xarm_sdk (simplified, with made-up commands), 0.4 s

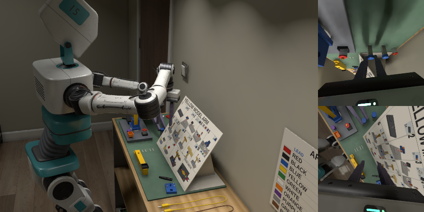R 422 -297 1006, 0 0 -100, 65 -76 0, 50. L 524 -119 868, 0 -77 -64, 100 0 0, 25. Base. Camera -354 -1464 1706, 49 77 -40, 85 -53 3
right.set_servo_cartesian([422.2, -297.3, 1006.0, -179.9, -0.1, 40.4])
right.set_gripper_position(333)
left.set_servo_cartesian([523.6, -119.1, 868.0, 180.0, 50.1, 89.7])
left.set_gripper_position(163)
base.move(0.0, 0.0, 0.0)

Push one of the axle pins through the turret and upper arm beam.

left.set_servo_cartesian([523.8, -119.1, 905.3, 179.9, 50.1, 89.7])
left.set_gripper_position(91)
